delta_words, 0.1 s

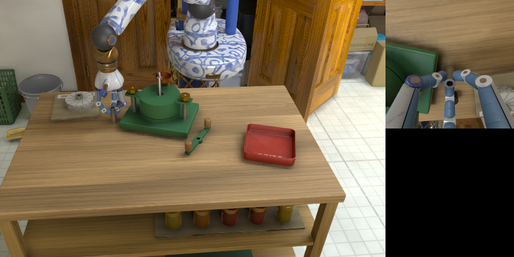R -249 709 1069, 0 100 0, -86 0 51, 14, tips 0 -14 146, 13 7 145, -14 8 146. Base. Camera 761, 1 59 81, 100 -2 0

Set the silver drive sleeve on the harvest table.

R right 0 close 13t500506497i493496496m507496496 B500500500
